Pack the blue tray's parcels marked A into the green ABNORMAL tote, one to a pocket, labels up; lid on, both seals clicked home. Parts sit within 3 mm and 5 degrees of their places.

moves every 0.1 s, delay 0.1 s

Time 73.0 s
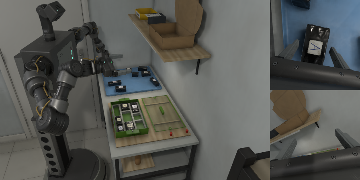C534 R490624496590507542539527412110e417648414 L448769738541591500500500400087e402647717

hold
L500500499500500500469
hold
L500500500
hold
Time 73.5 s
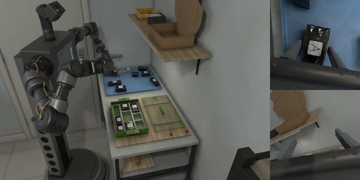C534 R489624496591507542539527412110e417648414 L448769737541591500500500400067e403648717

hold
hold
hold
L500500500500500500490
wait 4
L499496500
L500490499
L500480498500501500500
L501471494500503500500
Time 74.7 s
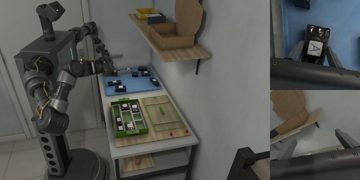C534 R490624497590507542539527412110e417648414 L448768738541591500500500400063e401646717

L503464485500506500500
L506462473500509500500
L510465458500513500500
L512471446500515500500
L514478438499515500500
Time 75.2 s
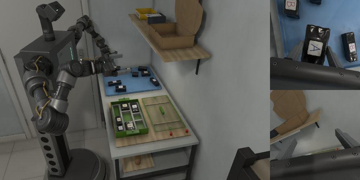C534 R489624496591507542539527412110e417648414 L450751727540591495487501401063e389634719

L514483435499515500500
L514487434500514500500
L514490434500514500500
L515491433499514500500
L515493433499513500500
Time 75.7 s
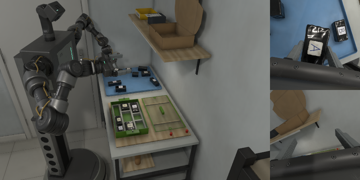C534 R489624496591507542539527412110e417648414 L457742695538591486463501407063e390633719

L515494432499513500500
L514495433500513500500
L514496432500513500500
L514497432500512500500
L514498432499512500500
